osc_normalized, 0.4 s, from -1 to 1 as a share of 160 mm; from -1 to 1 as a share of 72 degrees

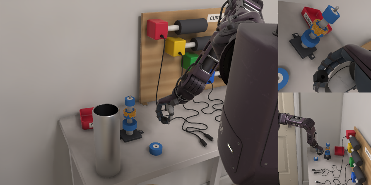R 187 -481 107, 1 0 -100, 70 -71 0, 20, tips 13 22 104, 20 55 105, 5 55 106, -8 36 47, -18 35 43. Base. Camera 255 379 642, 3 -89 -45, -100 -4 2

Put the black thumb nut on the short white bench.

[-0.009, 0.006, -0.423, 0.001, -0.003, -0.028, 0.86, 0.000, 0.000, 0.000, 0.000, 0.000, 0.000, 0.000, 0.000, 0.000, 0.000, 0.000, 0.000, 0.000, 0.000, 0.000, 0.000, 0.000, 0.000]
